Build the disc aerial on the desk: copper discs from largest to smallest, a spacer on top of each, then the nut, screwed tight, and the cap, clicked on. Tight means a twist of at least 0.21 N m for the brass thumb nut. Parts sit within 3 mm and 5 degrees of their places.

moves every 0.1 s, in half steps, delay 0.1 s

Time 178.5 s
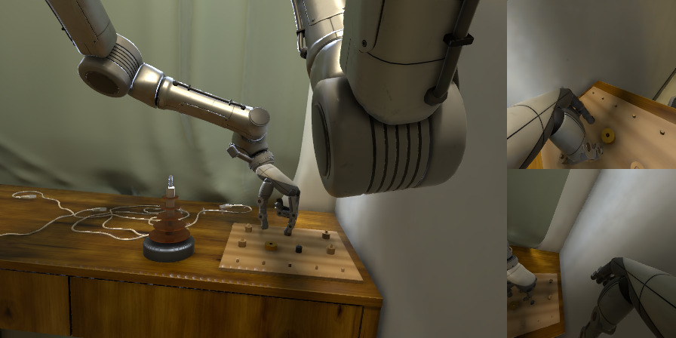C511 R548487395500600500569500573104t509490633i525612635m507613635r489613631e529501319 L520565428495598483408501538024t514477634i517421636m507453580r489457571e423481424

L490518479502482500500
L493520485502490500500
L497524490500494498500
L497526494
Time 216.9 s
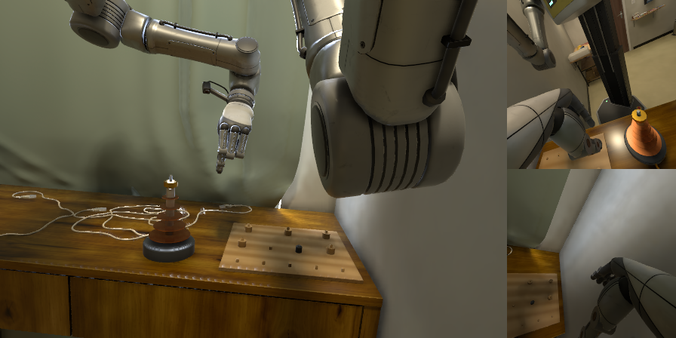C511 R548487395500600500569500573104t509490633i525612635m507613635r489613631e529501319 L490530423483598494479502598013t515470635i517429635m507453580r489457572e416455437

L563526506502464498500
L563532506502464498500
L565538506502462500500
L567540506502462498500
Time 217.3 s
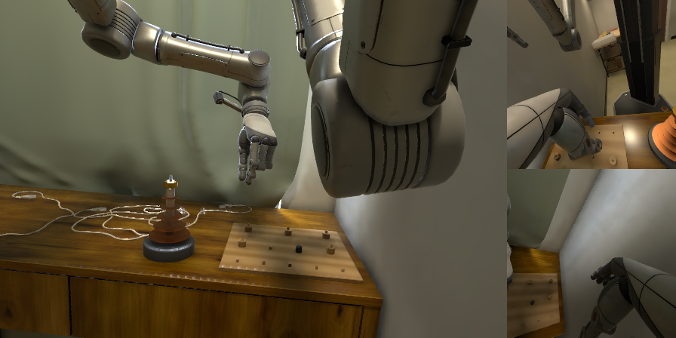C511 R548487395500600500569500573104t509490633i525612635m507613635r489613631e529501319 L504537425485598490453502588013t515470635i517429635m507453580r489457572e423461435

L567540506502464498500e539528486
L567540506502464498500e541526486
L569540506502462498500
L567540506502462498500
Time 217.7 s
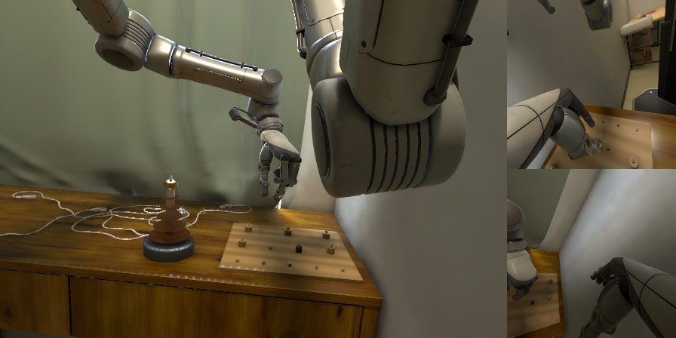C511 R548487395500600500569500573104t509490633i525612635m507613635r489613631e529501319 L520546427488598486431502572013t515470635i517429635m507453580r489457572e432467432

L567540508502462498500
L565540508502464498500
L555544505502468498500
L542546502502474498500
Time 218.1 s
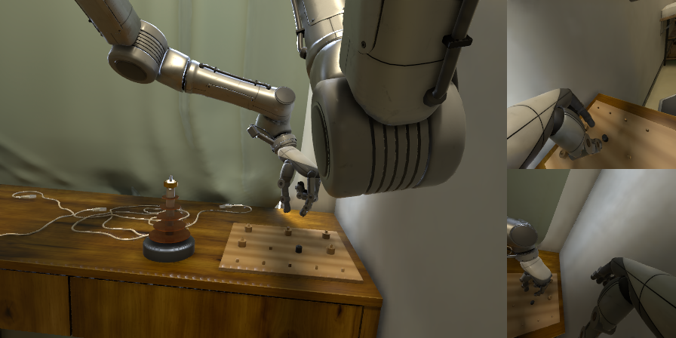C511 R548487395500600500569500573104t509490633i525612635m507613635r489613631e529501319 L534555428492598482414503551013t515470635i517429635m507453580r489457572e441473427

L524546500504486498500
L510542499
L502528498
hold
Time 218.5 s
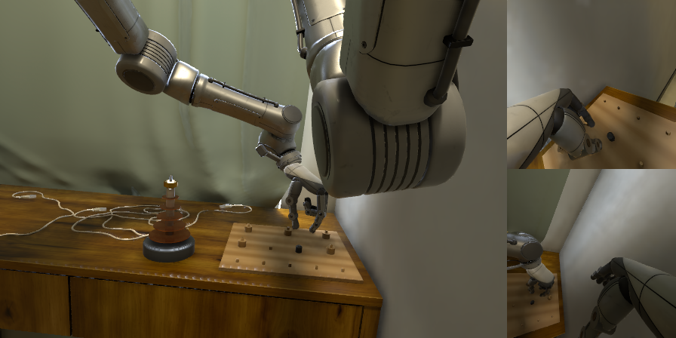C511 R548487395500600500569500573104t509490633i525612635m507613635r489613631e528501319 L537564429494598483411503546013t515470635i517429635m507453580r489457572e445478423

hold
hold
hold
hold
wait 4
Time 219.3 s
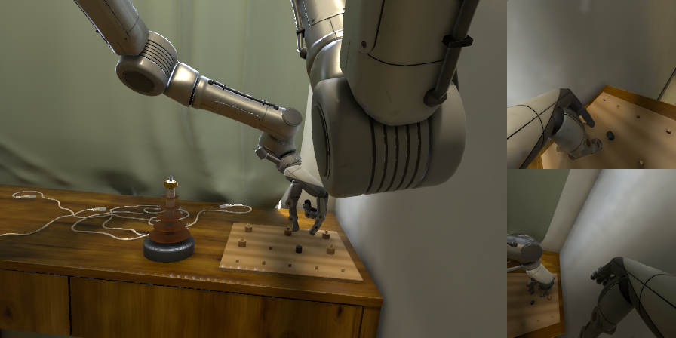C511 R548487395500600500569500573104t509490633i525612635m507613635r489613631e528501319 L537564429495598484411503546013t515470635i517429635m507453580r489457572e445478423

L492508483500498500500
L485520471e492508497
L485526471e497512492
L490526479
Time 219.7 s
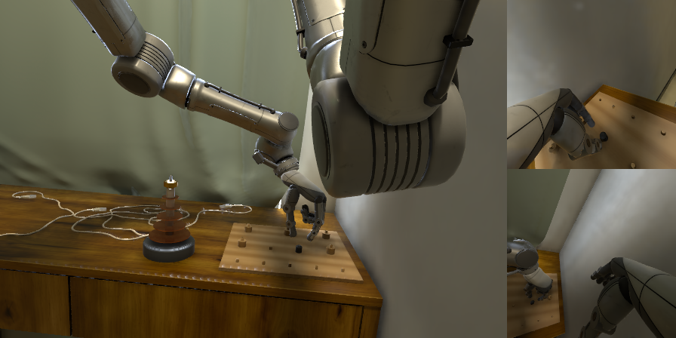C511 R548487395500600500569500573104t509490633i525612635m507613635r489613631e528501319 L535568425495598483411503545013t515470635i517429635m507453580r489457572e443479423

L495528486
L499524494
L502512498
L500502498
